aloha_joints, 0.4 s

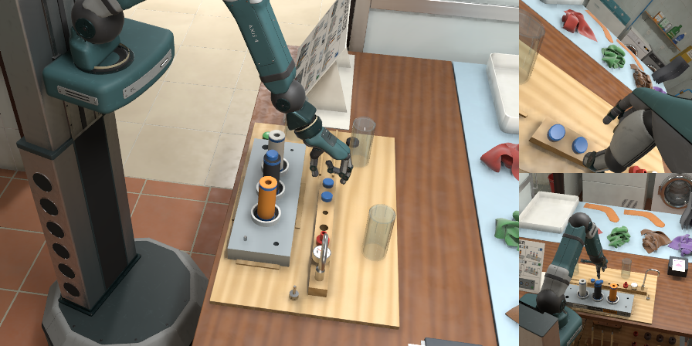R joints -6 46 109 -11 0, 620 75 113, -1 0 -100, 99 11 -1, 34, tips 15 13 124, 15 81 125, 6 43 74. Torso joints 776. Base. Camera 923 -1009 1096, -31 68 -66, 90 43 3
[-0.106, 0.800, 1.906, -0.199, -0.004, 0.36, 0.015, 0.013, 0.124, 0.015, 0.081, 0.125, 0.006, 0.043, 0.074, 0.776, 0.000, 0.000, 0.000]

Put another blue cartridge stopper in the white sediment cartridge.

[-0.107, 0.866, 1.883, -0.251, -0.001, 0.36, 0.016, 0.013, 0.124, 0.015, 0.081, 0.125, 0.006, 0.043, 0.074, 0.776, 0.000, 0.000, 0.000]
